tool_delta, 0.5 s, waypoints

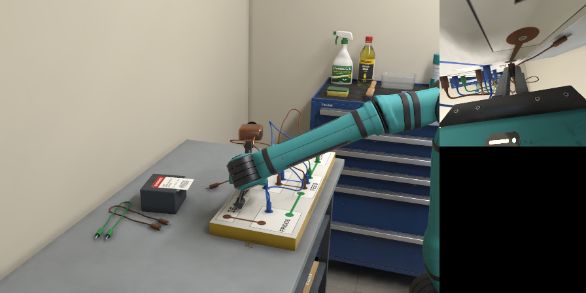R 89 635 1384, 12 49 86, -99 0 14, 12. Base. Camera 703, 0 35 94, 100 1 0

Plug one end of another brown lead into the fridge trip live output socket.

R515500509500502501488 B500500500
